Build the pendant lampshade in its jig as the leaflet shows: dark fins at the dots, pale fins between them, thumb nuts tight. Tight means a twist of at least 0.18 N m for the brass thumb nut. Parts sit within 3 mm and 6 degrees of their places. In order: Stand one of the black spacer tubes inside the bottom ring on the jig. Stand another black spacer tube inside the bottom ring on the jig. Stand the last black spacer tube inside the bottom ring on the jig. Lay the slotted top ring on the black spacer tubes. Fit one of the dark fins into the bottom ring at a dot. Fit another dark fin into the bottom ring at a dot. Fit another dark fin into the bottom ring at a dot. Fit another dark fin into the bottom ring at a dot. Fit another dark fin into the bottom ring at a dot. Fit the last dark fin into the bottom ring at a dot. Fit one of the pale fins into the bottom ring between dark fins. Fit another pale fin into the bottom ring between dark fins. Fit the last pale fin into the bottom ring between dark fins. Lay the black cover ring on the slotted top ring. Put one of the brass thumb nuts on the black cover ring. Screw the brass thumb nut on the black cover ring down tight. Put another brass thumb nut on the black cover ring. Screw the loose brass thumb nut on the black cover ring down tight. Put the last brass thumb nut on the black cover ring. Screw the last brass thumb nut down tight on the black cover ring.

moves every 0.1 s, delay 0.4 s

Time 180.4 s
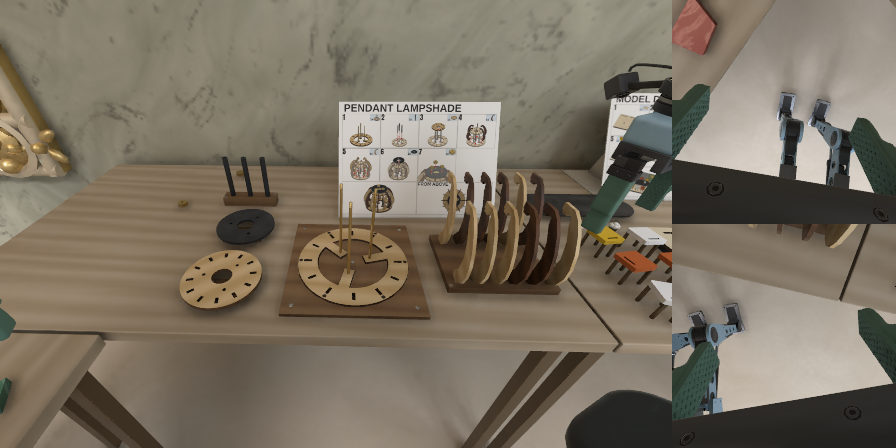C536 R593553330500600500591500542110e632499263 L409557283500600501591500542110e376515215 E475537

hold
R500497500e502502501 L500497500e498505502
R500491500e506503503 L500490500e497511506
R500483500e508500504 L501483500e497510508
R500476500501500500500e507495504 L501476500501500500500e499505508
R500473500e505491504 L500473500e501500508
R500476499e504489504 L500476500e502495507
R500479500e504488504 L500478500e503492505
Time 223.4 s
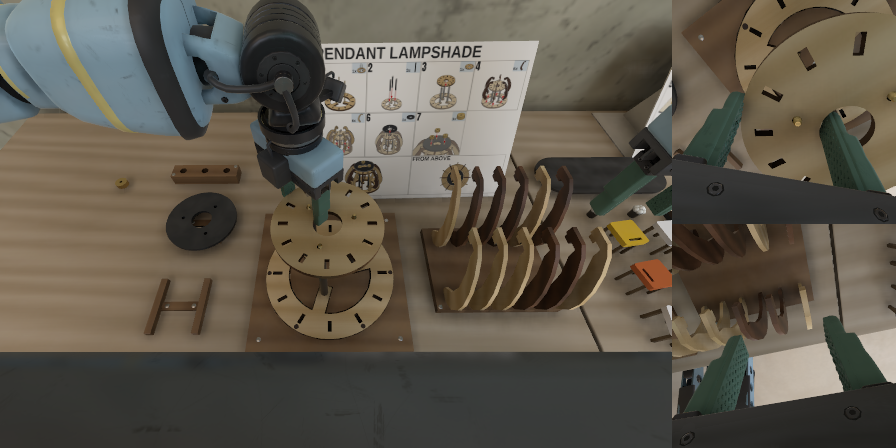C556 R590571305500600500600500500060e634499244 L488585317500600500571500430060e413528301 E500557

hold
R501500500
R502499499500501500500
R504498499
R506498499501502500500
R507498498501503500500e502500493
R508497498501503500500e501499492
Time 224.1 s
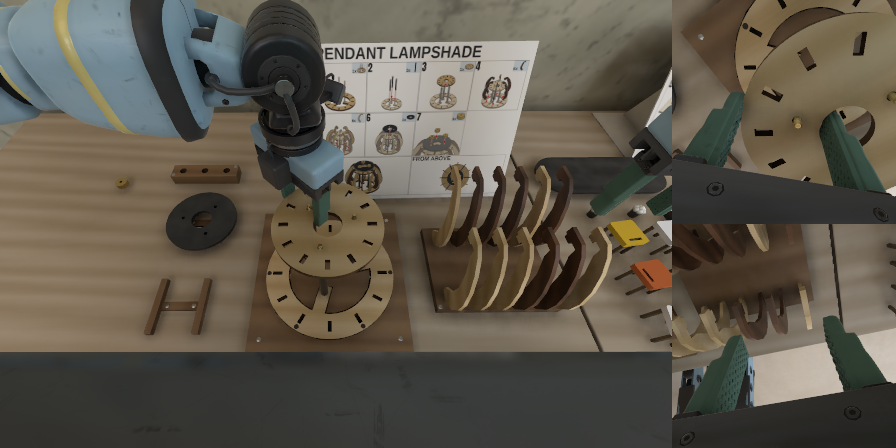C556 R590571305500600500600500500060e635499244 L488585317500600500572500431060e413528301 E500557

R509497498501503500500e502501492
R510497497500504501500e504503490
R511496496501504501500e504503488
R511497495501504501500e505504487
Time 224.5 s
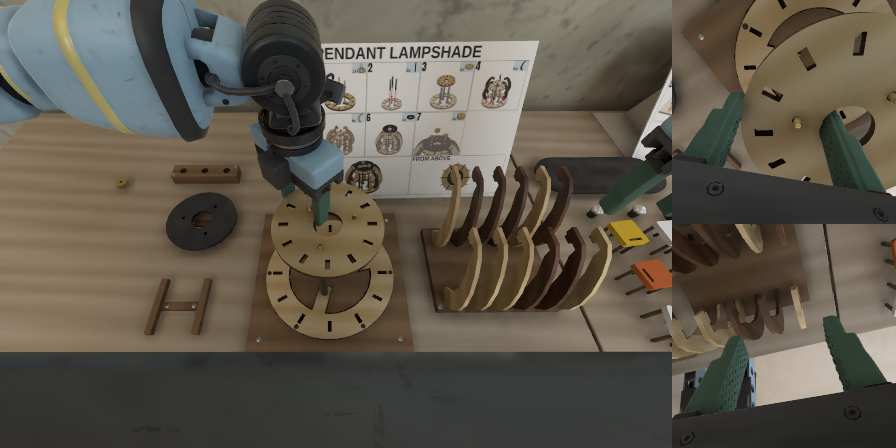C556 R593570304500600501600500496060e636499241 L488585317500600500572500431060e413528301 E500557

R511497495501505501500e505505487
R512497495501505501500e505506486
R512498495500505502500e505508487
R511498495500505502500e505508488
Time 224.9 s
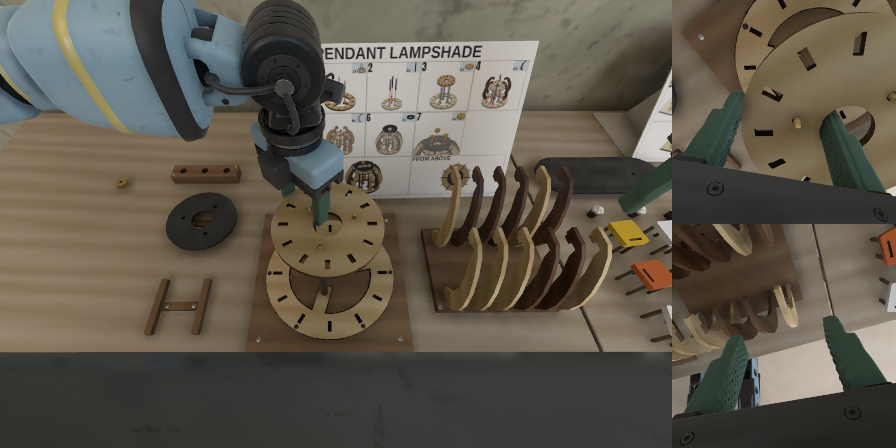C556 R597568303499600503600501491060e638501236 L488585317500600500572500431060e413528301 E500557

R510499494501505503500e506511486
R510500494501505503500e506511486
R509501494501505503500e505512487
R507501494500504503500e506515488
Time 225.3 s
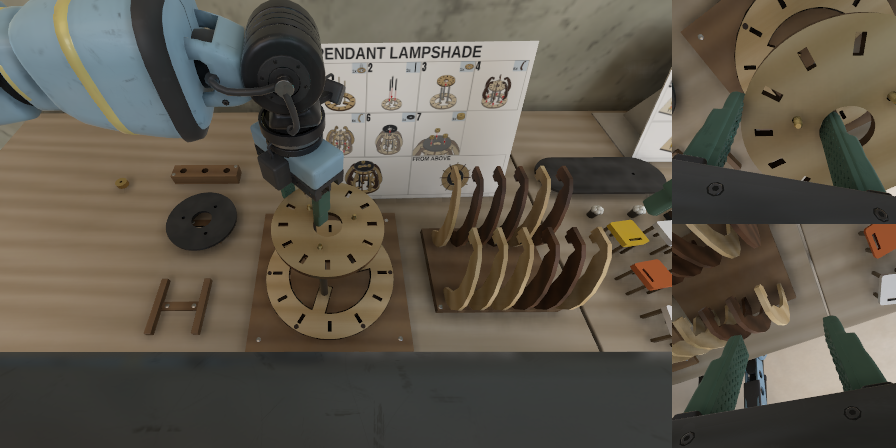C556 R603567301496600504598504483060e640504230 L488585317500600500572500431060e413528301 E500557

R505502494500503504500e505516490
R505502495500503504500e505515491
R503503496500503505500e505517493
R501504497500502505500e505519494
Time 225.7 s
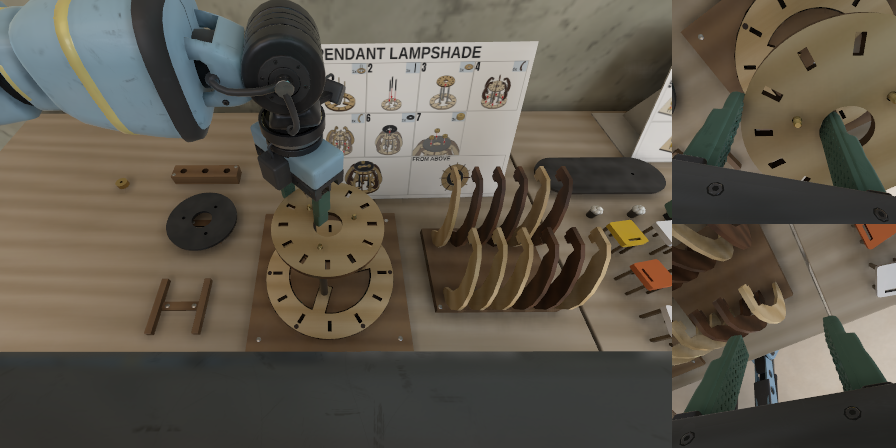C556 R607567298492599506596510476060e643511224 L488585317500600500572500431060e413528301 E500557

R498505498500501504500e504519498
R497504499500501504500e504518498
R495503500500500504500e503517502
R494503501500499505500e503520504
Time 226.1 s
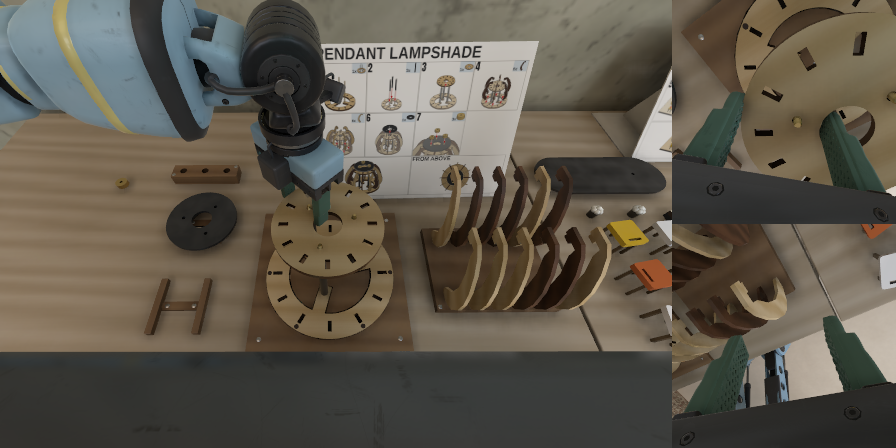C556 R608568296484599506594517471060e645518221 L488585317500600500572500431060e413529301 E500557

R492504502499499504500e503519506
R491502503500498503500e502516508
R490502503500497503500e501513509
R489501503499496503500e502512511
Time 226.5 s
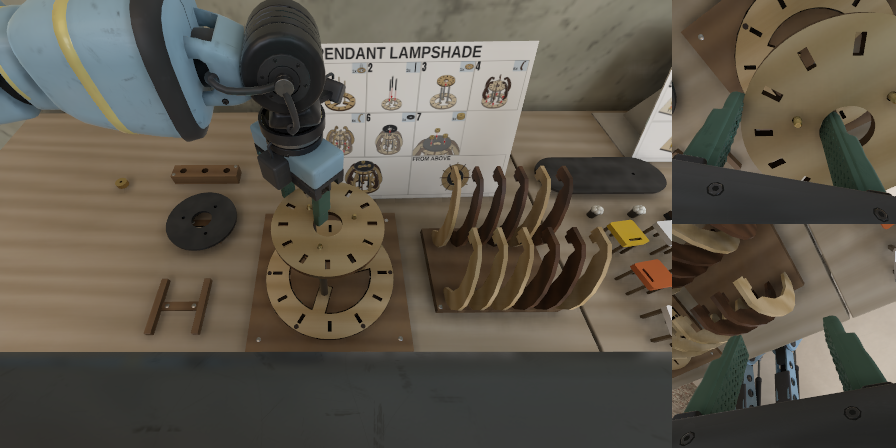C556 R606570296478597506593523471060e647526221 L488585317500600500572500431060e413528301 E500557

R488500504499496502500e500511513
R488499505500496501500
R489499505500496500500
R489497505500495500500
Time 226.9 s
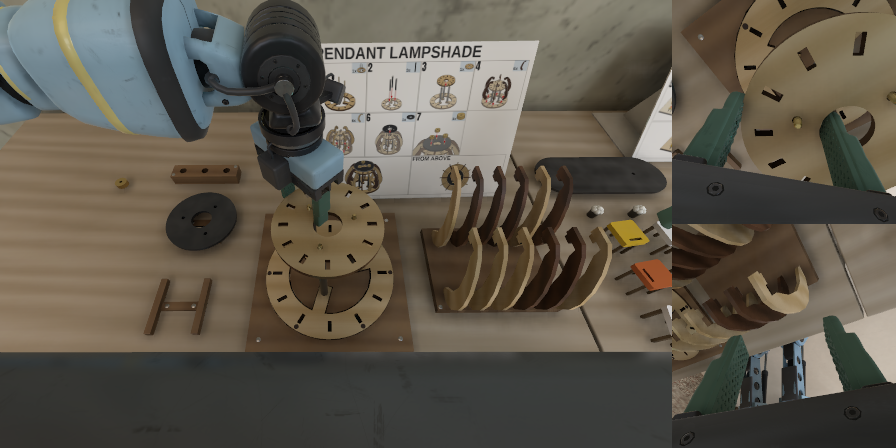C556 R602571297473596505593528474060e647532225 L488585317500600500572500431060e413528301 E500557

R489496505499495499500e498502516 Le500500501
R490495505500495498500e498498516
R490495506500495497500e497496516 Le500499500
R490496505499495497500e497497516 Le500501501
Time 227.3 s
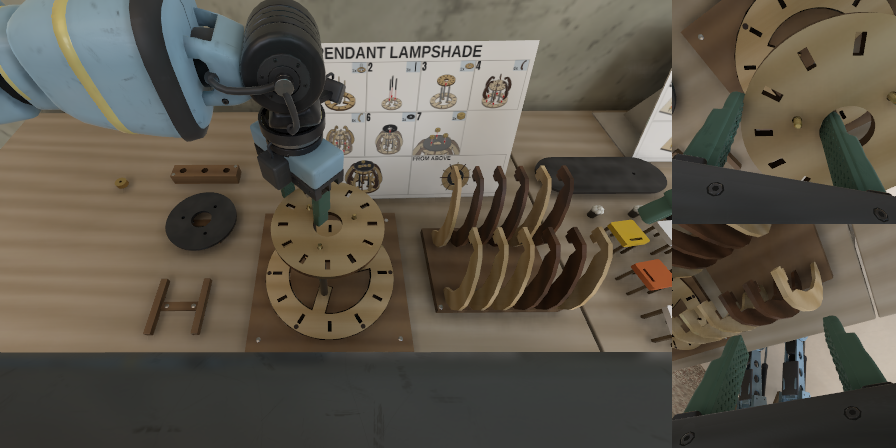C556 R597570299471596503594529480060e647536232 L488585317500600500572500431060e413528301 E500557

R492493504500496497500e498495515
R493492503500496496500e498494514
R494492504501496496500e498492513
R496493504500496496500e497491510 Le499500500
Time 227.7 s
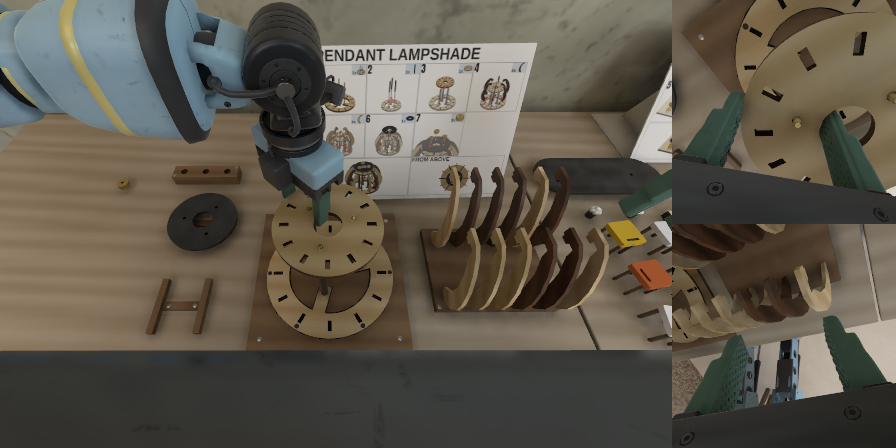C556 R593569302474597500596526487060e646536239 L488586317500600500572500431060e413529301 E500557

R497493503500497496500e496491509
R498492502501498495500e497490508 Le500499500
R498492502501498495500e496490508
R499493502500498495500e496488507
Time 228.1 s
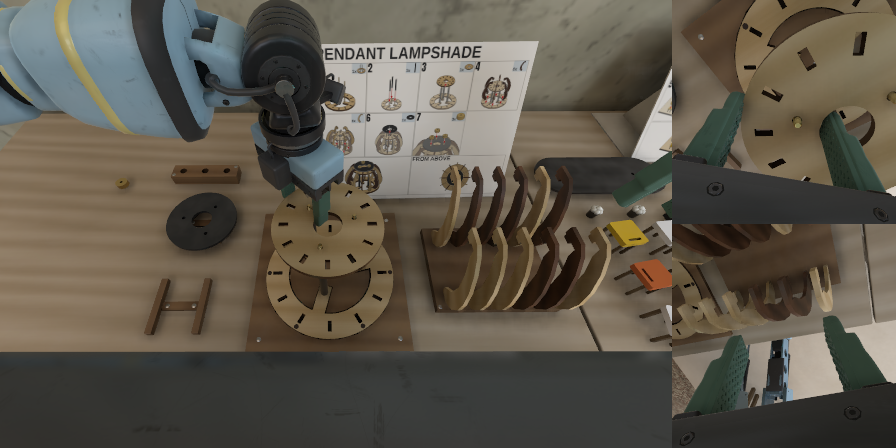C556 R590565303480598499598520493060e644532244 L488585317500600500572500431060e413529301 E500557

R500493502500498495500e497488505
R500493501501498496500e496489505
R500494501500499496500e498493504
R501494501500499496500e497491504
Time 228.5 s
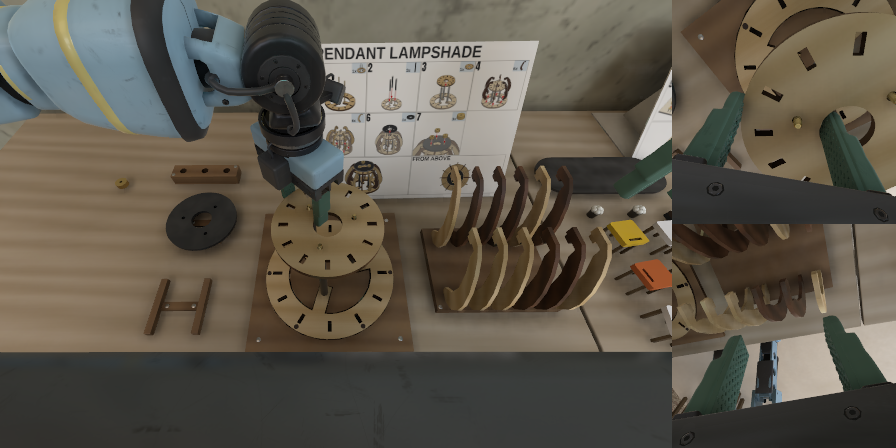C556 R589562304487599499599513497060e643527248 L488585317500600500572500431060e413528301 E500557

R501495501500500496500e498491502
R501495500501500497500
R501496500501499498500
R501496500500500498500
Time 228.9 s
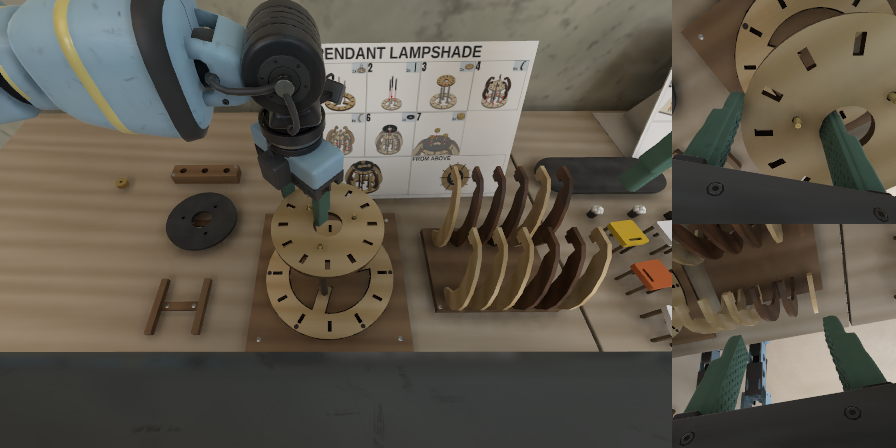C556 R589559305494600499600506499060e641523249 L488585317500600500572500431060e413528301 E500557

R501497501500500498500
R501498501e499496500
Re499495499
hold
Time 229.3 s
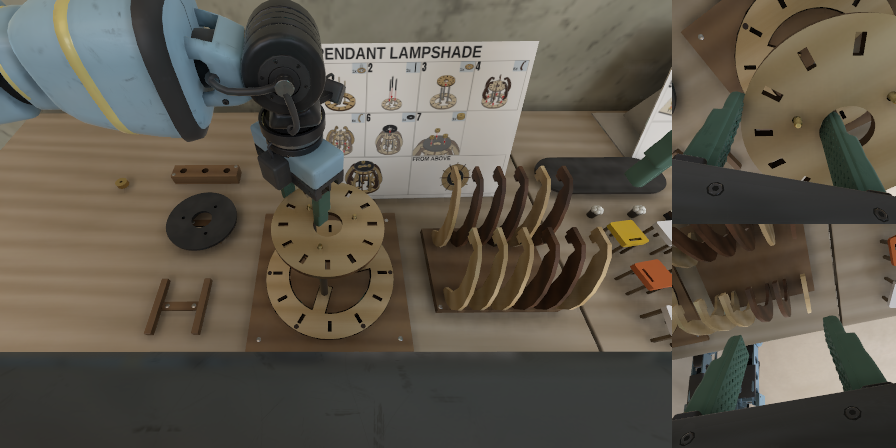C556 R589557305498600500600502500060e641521250 L488585317500600500572500431060e413528301 E500557

hold
R499501500500500500461
R495504503 L500504500
R489509508 L500508499
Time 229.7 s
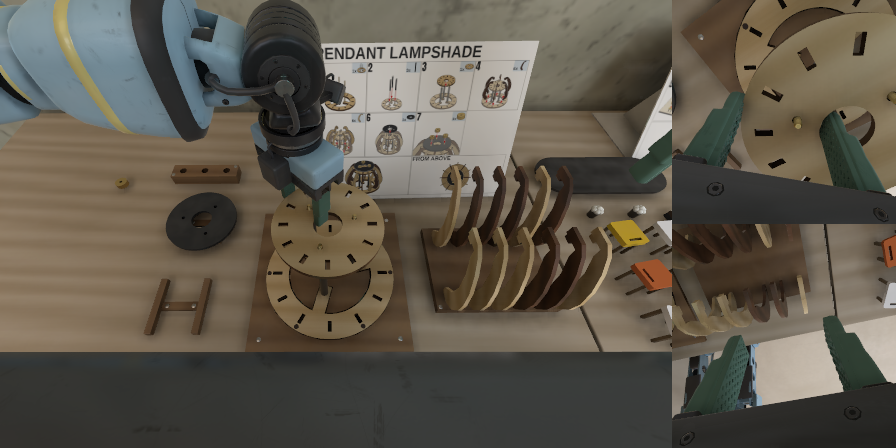C556 R590556305500600500600500500060e641519250 L488585317500600500572500431060e413528301 E500557

R481515514 L500510499
R475520519 L500510500
R468525523 L500509500
R463529526500499500500 L500507500500500500516
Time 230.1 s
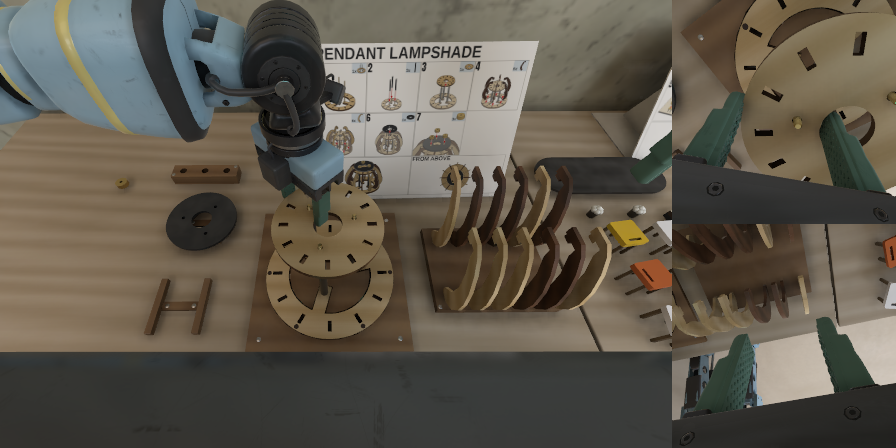C556 R588557306500600500600500500036e639519252 L488587317500600500572500431060e413529301 E500557

R462530527e474495538
R465529526 L500499500
R470525522 L500491500
R477520517 L499481500
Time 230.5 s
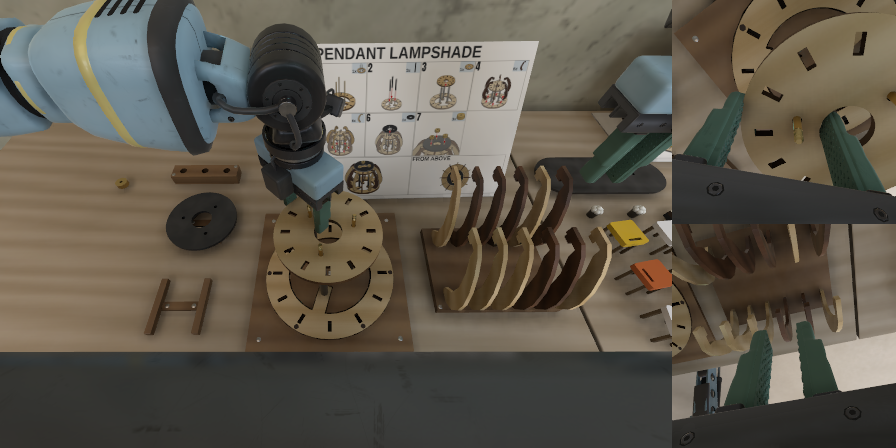C556 R576567315500600500600500500021e632517266 L488591317500600500572500431060e413531301 E500557

R486513511 L496468500500498500500
R492507506 L489462499500492501500
L469471496500478502500e475481488
L449484494500464503500e457486480
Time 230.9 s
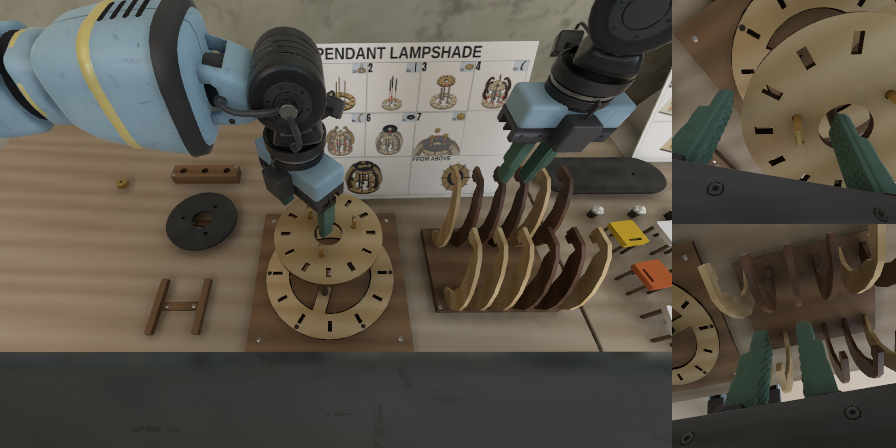C556 R562579325500600499600500501021e621518280 L488588317500600500572500431076e413529301 E500557

R499500500 L439490493501457504500e453489475
L437491493502455505500e453492472
L439491493502455505500e456494468
L439491493503455504500e457495464
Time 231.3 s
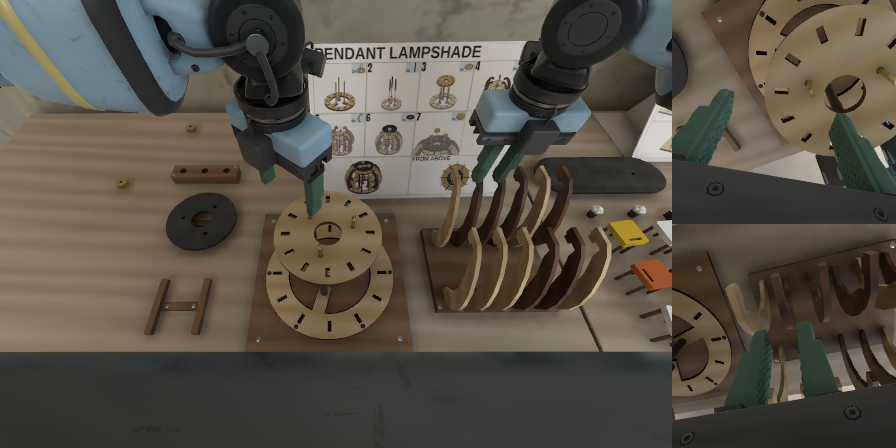C556 R558582328500600500600500501021e619518282 L478575315498600500586502450076e402522295 E500557

L438490493504456505500
L438490493504456505500
L439490493505456505500
L439491493506457505500
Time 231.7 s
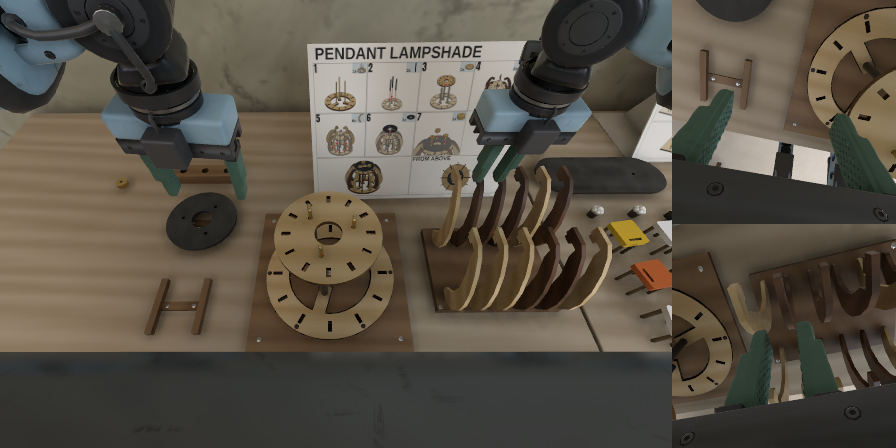C556 R558582328500600500600500501021e619518282 L451571312492600500598508516076e382519281 E500557

L438490493506456505500e474506459
L440491493506457505500e478507461
L448492494507463504500e484508467
L457494495506469504500
